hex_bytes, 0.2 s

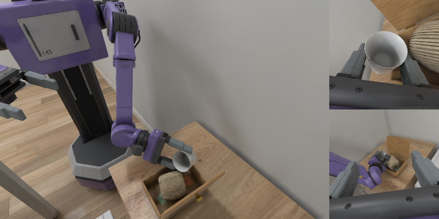R -303 206 315, 95 26 -20, -22 6 -97, 94. L 32 455 311, 91 26 -33, -37 86 -34, 58. Camera 550, -4 63 77, 100 6 0

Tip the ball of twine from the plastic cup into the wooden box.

8008008008008008000008067DD7FF7E48007D06CB
